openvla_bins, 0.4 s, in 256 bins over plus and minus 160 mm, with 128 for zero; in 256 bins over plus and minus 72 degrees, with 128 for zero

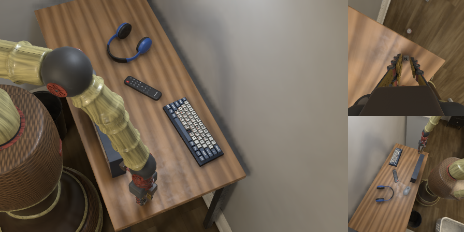R -107 290 1414, -5 51 86, -58 68 -45, 24. Base. Camera 1401, 5 -52 -85

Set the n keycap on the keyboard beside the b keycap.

127 133 134 128 128 129 27 128 128 128
